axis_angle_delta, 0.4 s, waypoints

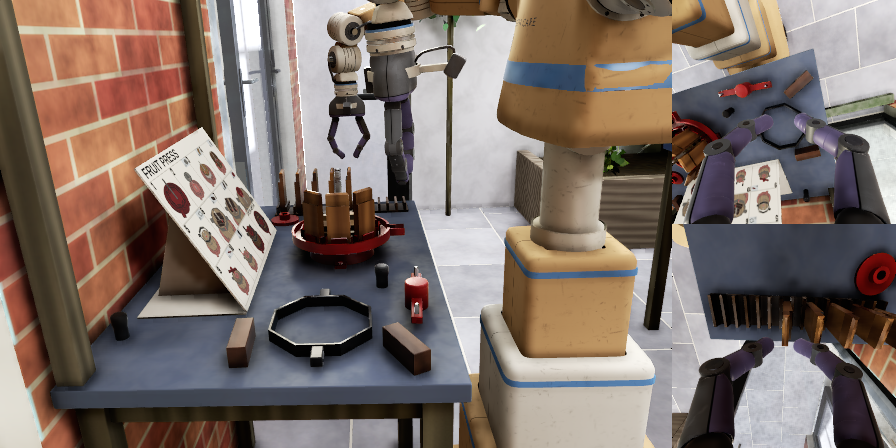R 411 -453 158, 0 0 -100, 100 0 0, 20, tips 0 -19 146, 0 18 146. L 310 246 276, -9 -6 -99, 23 97 -8, 22, tips 0 19 146, 0 -19 146. Base. Camera 353 950 441, 7 -94 -32, -100 -5 -5

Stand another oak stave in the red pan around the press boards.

right position: 0.1 0.1 -3.6; gripper: 2.0; index: 0.0 0.0 0.0
left position: 0.0 0.0 0.0; rotation: -0.98 -0.22 0.02 0.1; gripper: 2.2; index: 0.0 -0.1 0.0
base: 0.0 0.0 0.0
